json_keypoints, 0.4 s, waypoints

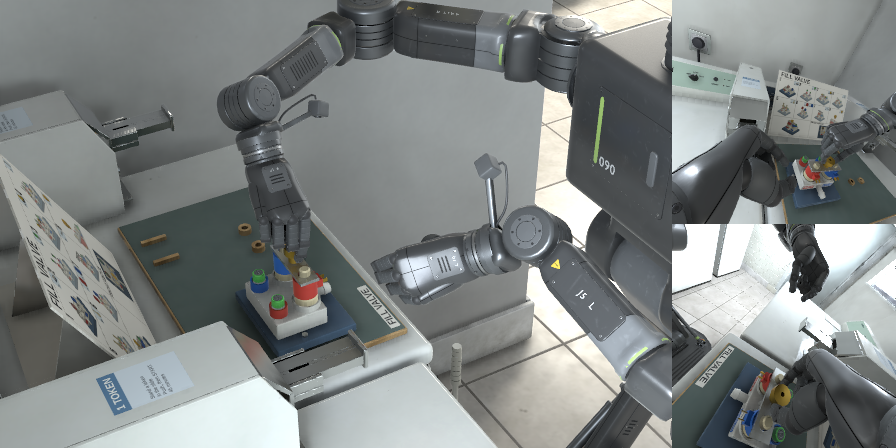R 493 -222 141, 0 -1 -100, 6 100 -1, 13, tips 15 27 124, 15 66 125, 7 43 71, -10 40 63, -21 40 56. L 430 -42 214, 7 -82 -58, -100 -8 0, 6, tips 15 -31 124, 15 -63 126, 6 -43 74, -10 -40 66, -21 -39 59. Base. Camera 1008 991 1141, -35 -73 -59, -89 46 -3
{"right": {"points": [493.1, -220.9, 261.4, 491.7, -238.4, 141.6, 493.5, -205.7, 141.3], "thumb": [15.0, 26.9, 124.0], "index": [15.2, 65.9, 124.9], "middle": [6.7, 43.2, 70.8], "ring": [-9.6, 40.5, 62.6], "little": [-20.8, 39.6, 56.4]}, "left": {"points": [422.1, 55.4, 283.5, 416.8, -43.5, 214.4, 443.2, -41.4, 214.5], "thumb": [15.1, -31.5, 124.1], "index": [15.3, -62.6, 125.6], "middle": [5.9, -43.3, 74.1], "ring": [-10.0, -40.0, 65.9], "little": [-21.4, -39.3, 59.2]}, "base": [0.0, 0.0, 0.000]}

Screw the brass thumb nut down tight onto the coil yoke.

{"right": {"points": [493.3, -221.6, 261.6, 485.5, -229.4, 141.7, 499.6, -215.3, 141.5], "thumb": [16.2, 42.2, 120.1], "index": [17.2, 50.9, 120.9], "middle": [6.5, 43.3, 66.6], "ring": [-9.6, 40.5, 58.5], "little": [-20.8, 40.1, 53.3]}, "left": {"points": [421.9, 53.9, 284.3, 417.0, -44.1, 213.8, 443.5, -41.8, 213.9], "thumb": [15.6, -31.5, 124.0], "index": [15.1, -62.4, 124.9], "middle": [6.7, -43.3, 72.9], "ring": [-10.0, -40.0, 65.8], "little": [-21.1, -39.4, 59.3]}, "base": [0.0, 0.6, 0.000]}
